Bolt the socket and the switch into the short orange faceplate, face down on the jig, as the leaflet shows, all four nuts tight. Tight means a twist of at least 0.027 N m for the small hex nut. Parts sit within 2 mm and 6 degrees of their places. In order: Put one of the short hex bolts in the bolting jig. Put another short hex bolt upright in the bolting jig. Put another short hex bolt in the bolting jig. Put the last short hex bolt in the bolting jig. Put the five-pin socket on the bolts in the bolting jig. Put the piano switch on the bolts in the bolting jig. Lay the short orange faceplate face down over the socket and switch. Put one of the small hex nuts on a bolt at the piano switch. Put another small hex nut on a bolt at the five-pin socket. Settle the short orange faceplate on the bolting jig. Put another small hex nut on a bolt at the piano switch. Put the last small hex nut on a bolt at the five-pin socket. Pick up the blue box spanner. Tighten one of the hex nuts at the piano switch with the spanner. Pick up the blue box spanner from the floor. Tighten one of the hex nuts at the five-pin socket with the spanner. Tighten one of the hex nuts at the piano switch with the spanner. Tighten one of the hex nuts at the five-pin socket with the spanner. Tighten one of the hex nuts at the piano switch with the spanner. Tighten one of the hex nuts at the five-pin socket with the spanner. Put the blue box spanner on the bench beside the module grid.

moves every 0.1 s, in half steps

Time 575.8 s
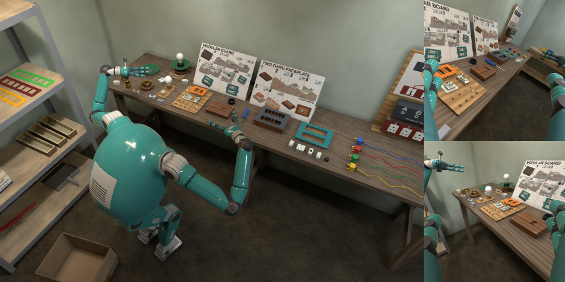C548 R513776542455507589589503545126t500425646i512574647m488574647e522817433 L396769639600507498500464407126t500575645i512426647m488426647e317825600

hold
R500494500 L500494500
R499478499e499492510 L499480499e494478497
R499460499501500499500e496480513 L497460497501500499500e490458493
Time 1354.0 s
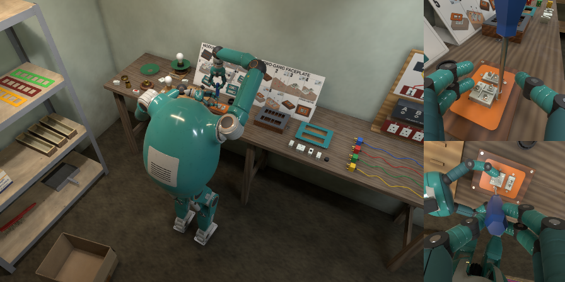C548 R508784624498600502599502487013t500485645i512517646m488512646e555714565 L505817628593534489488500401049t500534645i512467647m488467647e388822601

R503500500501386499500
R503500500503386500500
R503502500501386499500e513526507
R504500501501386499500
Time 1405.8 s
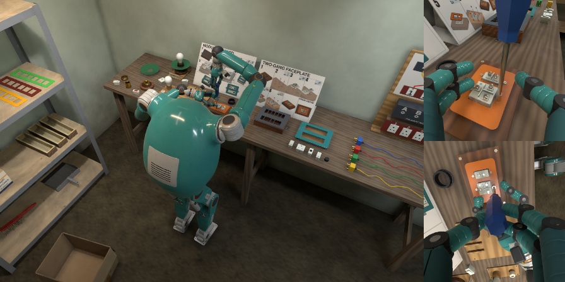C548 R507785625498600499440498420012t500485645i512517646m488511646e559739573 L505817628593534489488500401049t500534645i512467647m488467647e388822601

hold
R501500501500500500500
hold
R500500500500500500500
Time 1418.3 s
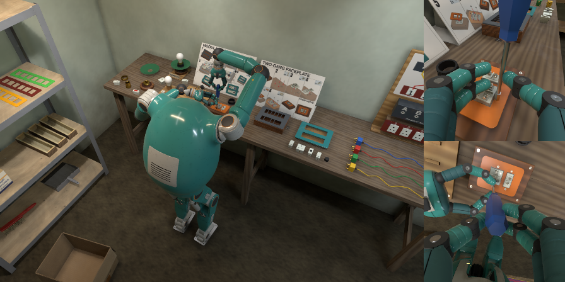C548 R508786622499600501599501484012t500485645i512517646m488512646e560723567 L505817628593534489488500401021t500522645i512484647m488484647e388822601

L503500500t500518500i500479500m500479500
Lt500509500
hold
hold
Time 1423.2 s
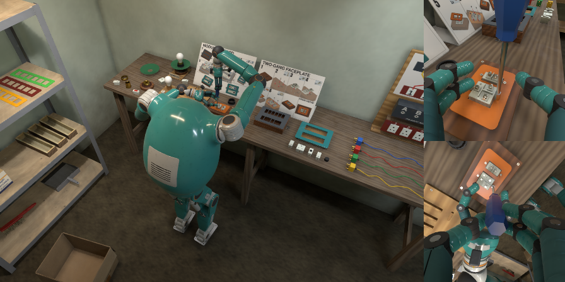C548 R507785625498600498517498401012t500485645i512517646m488511646e559741573 L505817628593534489489500401050t500535646i512467646m488467646e388822601

R502504504499598501500
R503502503499598501500e506492494
R503502500499590501500
R501504501499558501500
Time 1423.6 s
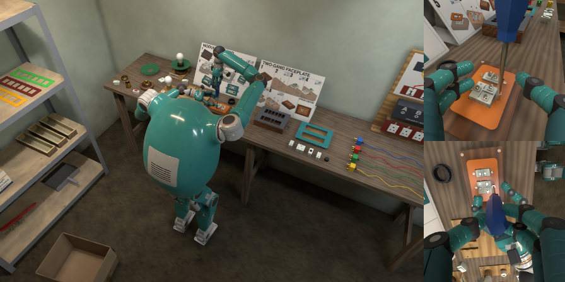C548 R508785625496600499444497417012t500485645i512517646m488511646e560740572 L505817628593534489489500401050t500535646i512467646m488467646e388821601

hold
hold
hold
hold
R500502500500500500500
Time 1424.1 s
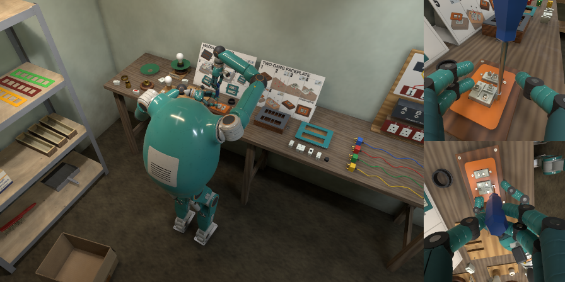C548 R508785625496600499440496420012t500485645i512517646m488511646e560740572 L505817628593534489489500401050t500535646i512467646m488467646e388822601

R500500500500502500500
hold
R500502500500506500500
R501504499500538500500
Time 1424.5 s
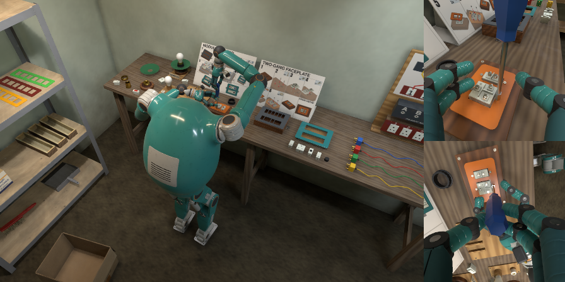C548 R508785625496600499438496422012t500485645i512517646m488511646e560740572 L505817628593534489489500401050t500535646i512467646m488467646e388822601

R503504500499576501500
R504502501499594501500e508490494
R503502500499598501500
R501504499499598501500
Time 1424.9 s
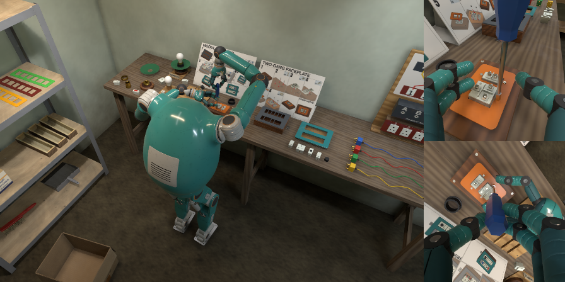C548 R508785625495600501404496474012t500485645i512517646m488511646e562739571 L505817628593534489489500401050t500535646i512467646m488467646e388822601

R503504497499590501500
R503502500499556501500
R501502501499520501500e500494497
hold
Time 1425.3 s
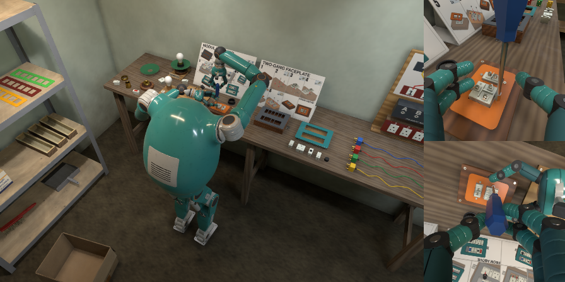C548 R509785625495600502402495517012t500485645i512517646m488511646e563738571 L505817628593534489489500401050t500535646i512467646m488467646e388822601

hold
hold
hold
R500502500500500500500
R499500501500502500500
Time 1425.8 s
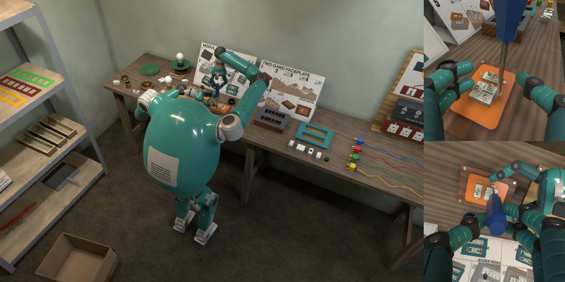C548 R509785625495600502402495517012t500485645i512517646m488511646e563737570 L505817628593534489489500401050t500535646i512467646m488467646e388821601

R499502501
R500502500500506500500
R501504499500540500500
R501504499499576501500
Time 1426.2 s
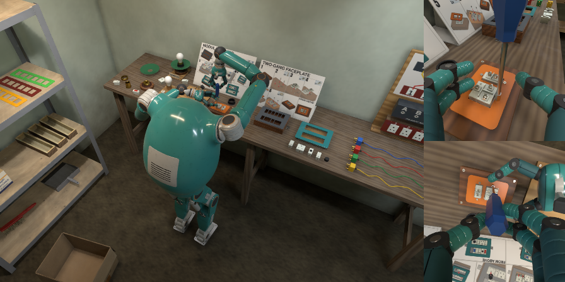C548 R509785625496600502405495530012t500485645i512517646m488511646e563737570 L505817628593534489489500401050t500535646i512467646m488467646e388821601

R500502497499594501500e503488497
R500502497499598501500
R500504497499598501500
R500502497499590501500e497486497
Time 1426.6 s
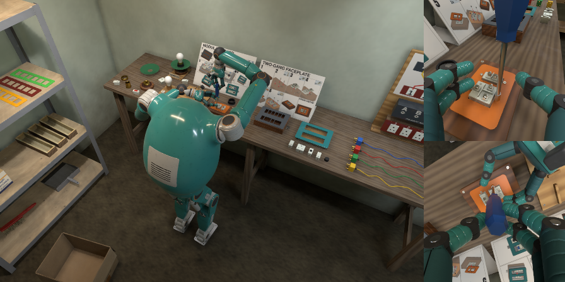C548 R509785624497600504448495585012t500485645i512517646m488511646e563735570 L505817628593534489489500401050t500535646i512467646m488467646e388822601

R501502499499556501500
R500500500500520500500
R500502500500504500500
hold
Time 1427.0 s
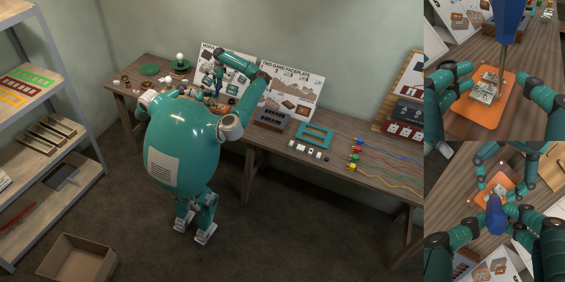C548 R509786624498600504471496596012t500485645i512517646m488511646e563734570 L505817628593534489489500401050t500535646i512467646m488467646e388822601

Lt500496500i500504500m500504500
Lt500495500i500505500m500505500
Lt500495500
Lt500495500i500505500m500505500
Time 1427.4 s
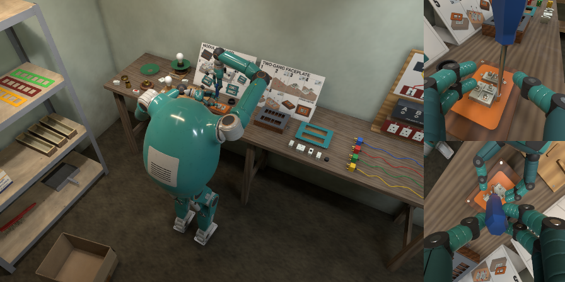C548 R509786624498600504471496596012t500485645i512517646m488511646e563734570 L505817628593534489489500401043t500531646i512471647m488471647e388822601

Lt500495500i500505500m500505500
Lt500495500i500505500m500505500
Lt500495500i500505500m500505500
Lt500495500i500505500m500505500
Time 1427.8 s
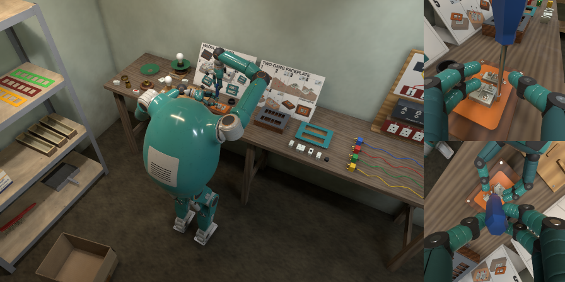C548 R509786624498600504471496596012t500485645i512517646m488511646e563734570 L505817628593534489489500401031t500525646i512477646m488477646e388822601

Lt500495500i500505500m500505500
Lt500495500i500505500m500505500
Lt500495500i500505500m500505500
Lt500495500i500505500m500505500
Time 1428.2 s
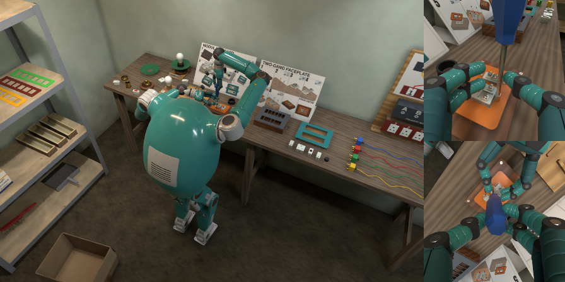C548 R509786624498600504471496596012t500485645i512517646m488511646e563734570 L505817628593534489489500401019t500519646i512482647m488482647e388822601

Lt500495500i500505500m500505500
Lt500500499i500505500m500505500
Lt500501499i500505500m500505500
Li500505500m500505500
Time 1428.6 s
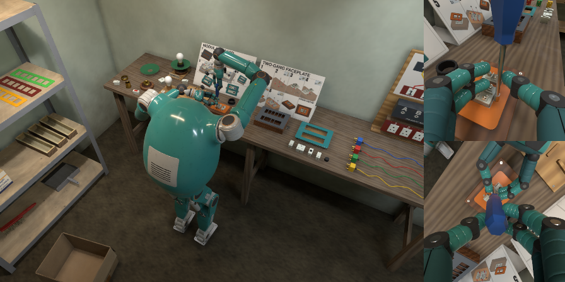C548 R509786624498600504471496596012t500485645i512517646m488511646e563734570 L505817628593534489489500401013t500518645i512488647m488488647e388822601

Li500505500m500505500
Li500505500m500505500
Li500505500m500505500
Lt500497499i500502499m500502499
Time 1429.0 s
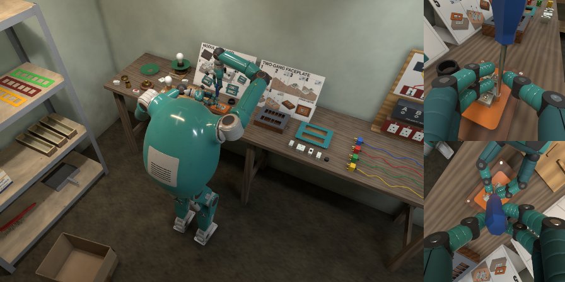C548 R509786624498600504471496596012t500485645i512517646m488511646e563734570 L505817628593534489489500401008t500518645i512493647m488494647e388822601

Rt500517492i500484494 Lt500493498i500503498m500503498
Lt500493498i500503498m500503498
hold
hold
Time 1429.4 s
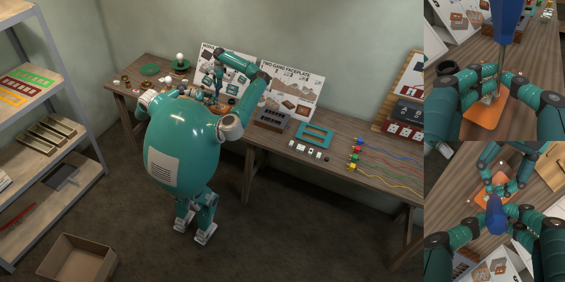C548 R509786624498600504471496596012t500485645i512517646m488511646e563734570 L505817628593534489488500401002t500516645i512496645m488496645e388822601

hold
hold
hold
hold
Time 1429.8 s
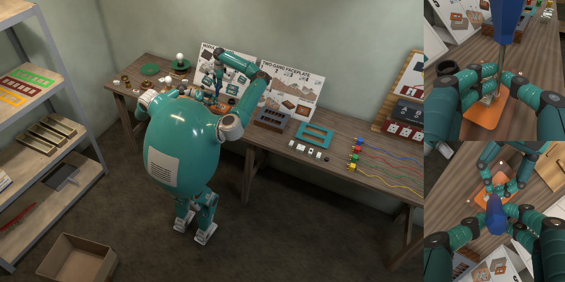C548 R509786624498600504471496596012t500485645i512517646m488511646e563734570 L505817628593534489488500401002t500516645i512496645m488497645e388822601

L500500506
L500500511
hold
Lt500494498
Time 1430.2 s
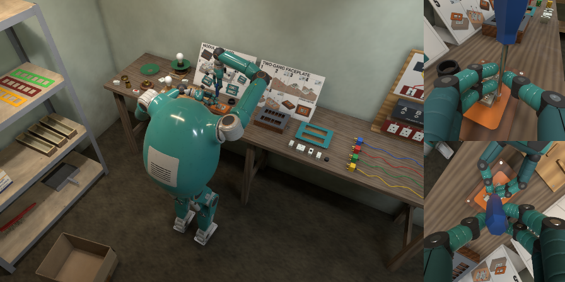C548 R509786624498600504471496596012t500485644i512517646m488512646e563734569 L505817629593534489488500401003t500518645i512497645m488497645e389821602

Lt500493498
hold
hold
hold
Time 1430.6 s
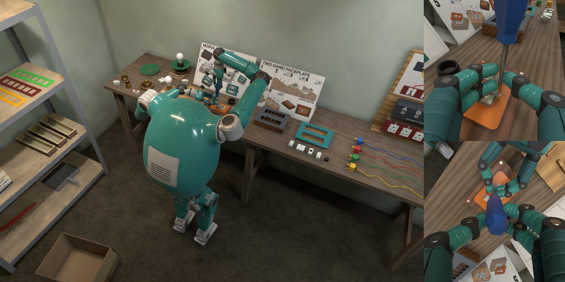C548 R509786624498600504471496596012t500485644i512517646m488511646e563734570 L505817629593534489488500401004t500518645i512497645m488497645e389821602

hold
R500500500
hold
hold
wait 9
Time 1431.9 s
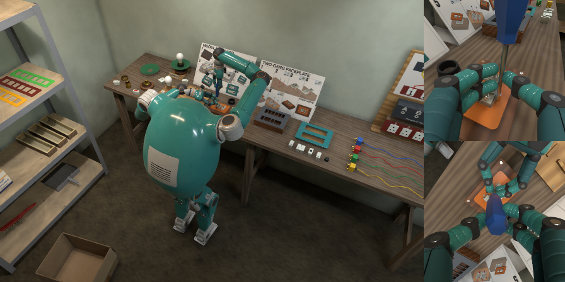C548 R509786624498600504471496596012t500485644i512517646m488512646e563734570 L505817629593534489488500401004t500518646i512497645m488497645e389821602

hold
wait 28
R500500500500504500500
R500502500500526500500
R500504500499542501500
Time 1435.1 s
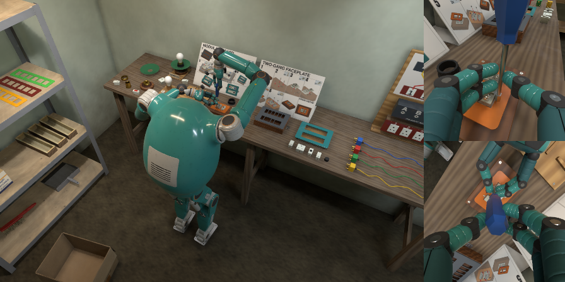C548 R509786624499600504479496598012t500485644i512517646m488512646e563733569 L505817629593534489488500401004t500518646i512497645m488497645e389821602

R499504499499530501500
hold
hold
hold
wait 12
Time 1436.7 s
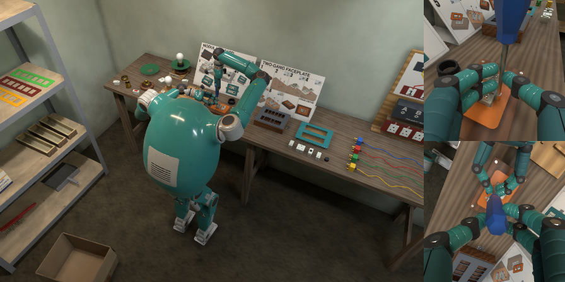C548 R509786624499600504492496600012t500485644i512517646m488512646e563733569 L505817629593534489488500401003t500518645i512497645m488497645e388821602

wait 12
Rt500516493i500482494
hold
hold
hold
hold
hold
hold
hold
hold
hold
hold
hold
R501504499499524499500
R501504499497544500500
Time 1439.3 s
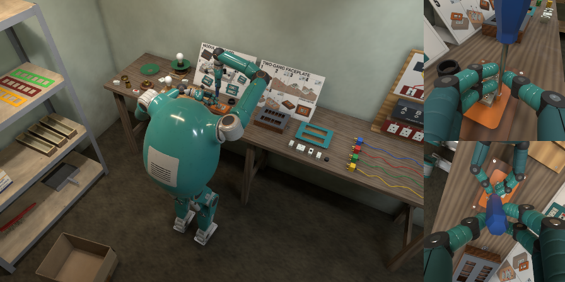C548 R509786624499600504504496600012t500485644i512517646m488512646e562733569 L505817629593534489488500401003t500518645i512497645m488497645e388821602

R500504500499532501500
R500504500
hold
hold
hold
hold
hold
hold
hold
hold
hold
hold
hold
hold
hold
hold
hold
hold
hold
hold
Ri500482492
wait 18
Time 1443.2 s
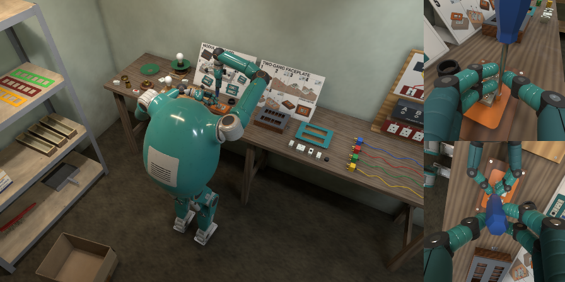C548 R509786624499600504513496599012t500485644i512517646m488512646e562733569 L505817629593534489488500401003t500518645i512497645m488497645e388821602

R500504500499524499500e496490499
R499504499497542500500
R499504499499532501500
hold
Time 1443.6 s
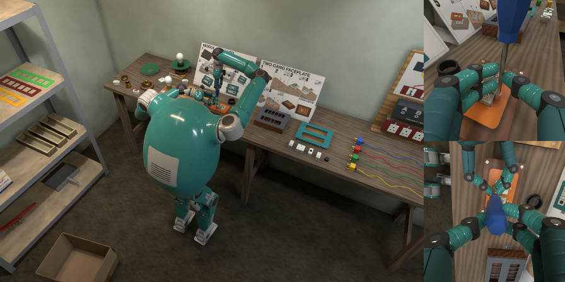C548 R508786624500600503533497594012t500485644i512517646m488512646e562731569 L505817629593534489488500401003t500518645i512497645m488497645e388821602

hold
hold
hold
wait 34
R500504500500522500500
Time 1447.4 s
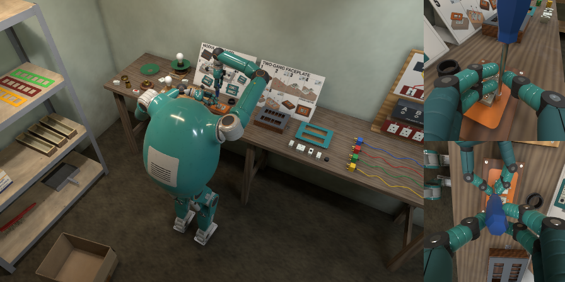C548 R509786624500600503536497593012t500485644i512517646m488512646e562731569 L505817629593534489488500401003t500518645i512497645m488497645e388821602

R499504499500542500500
R499504499497532500500
R500504500
hold
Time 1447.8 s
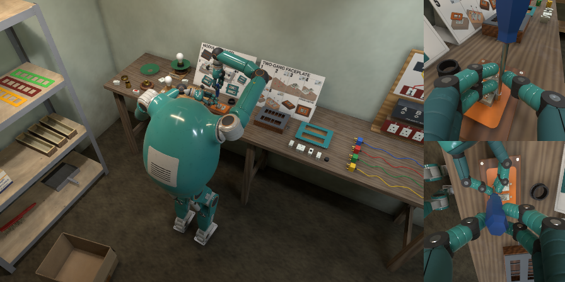C548 R509786624501600502553498585012t500485644i512517646m488512646e561731569 L505817629593534489488500401003t500518645i512497645m488497645e388821602

R500504500500500500500
hold
hold
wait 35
R500504500500502500500
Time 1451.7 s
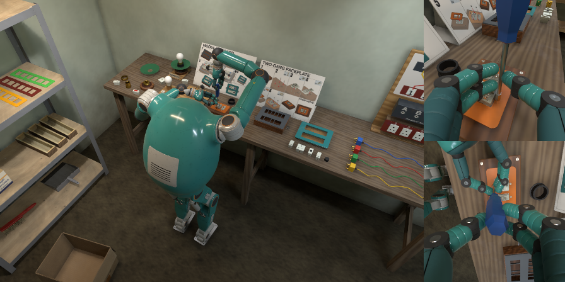C548 R508786624501600503553497585012t500485644i512517646m488512646e561731569 L505817629593534489488500401003t500518645i512497645m488497645e388821602

R500504500500522500500
R500504500499540501500
R500504500499530501500
hold
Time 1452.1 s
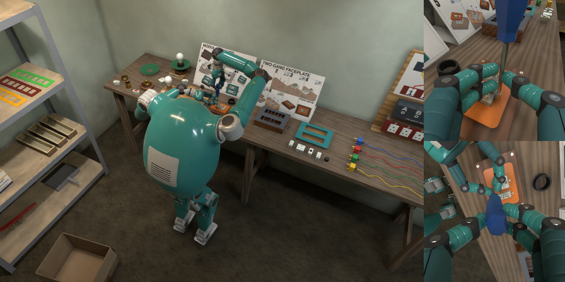C548 R509786623501600502569498573012t500485644i512517646m488512646e561730569 L505817629593534489488500401003t500517645i512497645m488497645e388821602

R500504500500502500500
hold
hold
hold
hold
hold
hold
hold
hold
hold
hold
hold
hold
hold
Ri500482493m500489495
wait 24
R497504500499524501500e494490500
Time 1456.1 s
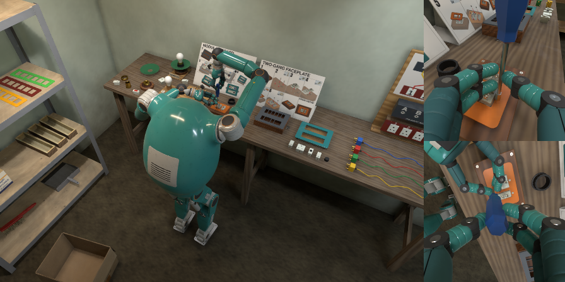C548 R509786623501600502569498572012t500485644i512517646m488512646e561730569 L505817629593534489488500401003t500517645i512497645m488497645e388821602

R497504500499542501500
R500504500497532500500
hold
R500504500500502500500
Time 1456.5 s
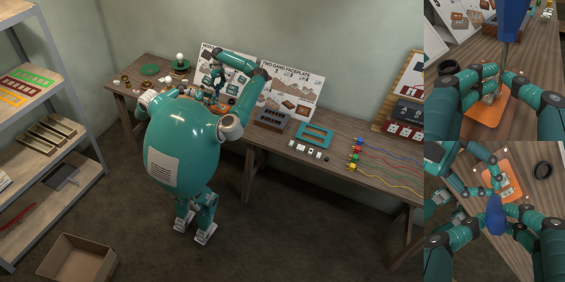C548 R508786623501600501583499556012t500485644i512517646m488512646e560728569 L504817629593534489488500401003t500517645i512497645m488497645e388821602

hold
hold
hold
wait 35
R500504500499524501500
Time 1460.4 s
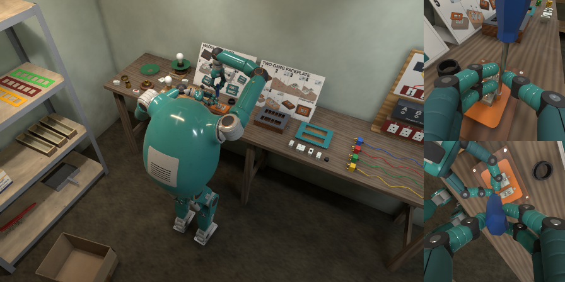C548 R508786623501600502583498556012t500485644i512517646m488512646e560728569 L504817629593534489488500401003t500517645i512497645m488497645e388821602

R500504500499542501500
R499504501499532501500
hold
R500504500
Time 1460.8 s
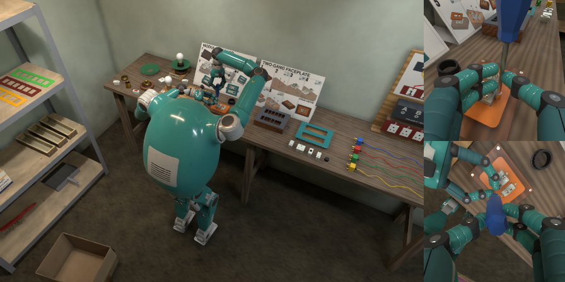C548 R508786623501600501593499537012t500485644i512517646m488512646e560728569 L504817629593534489488500401003t500517645i512497645m488497645e388821602

Lt500494498
hold
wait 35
R500504500499524499500
R497504500499542499500
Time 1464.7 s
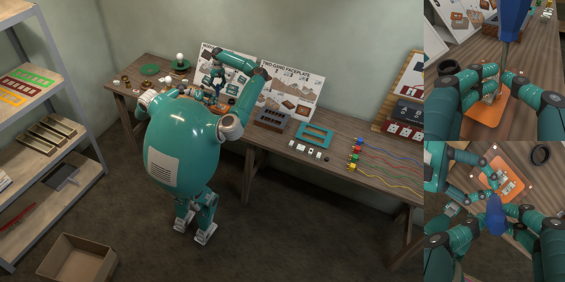C548 R508786623502600500596498526012t500485644i512517646m488512646e560728569 L504817629593534489488500401003t500517645i512497645m488497645e388821602

R497504500499532501500
hold
L506500506
hold
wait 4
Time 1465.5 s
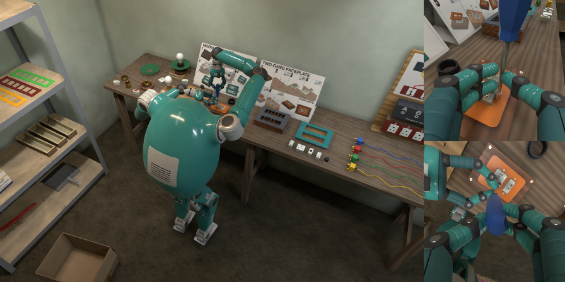C548 R508786623501600500599499517012t500485644i512517646m488512646e559727569 L504817629593534489488500401003t500517645i512497645m488497645e388821602

hold
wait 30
R499504501500524500500
R499504501499542501500e494490500
R497504500499530501500
